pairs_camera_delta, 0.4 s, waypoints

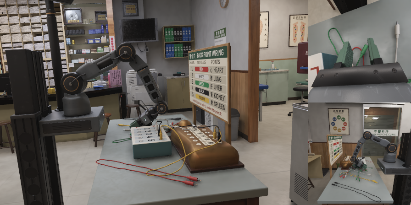R -113 133 1301, -81 57 13, 4 -17 99, 36. Base. Camera 390, -6 -98 -16

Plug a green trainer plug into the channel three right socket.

position x=-12 y=+3 z=+11 rotation rx=+0.0 ry=+0.8 rz=+0.2 grip=-11 | base forward=+0 left=+0 turn_left=+0.0
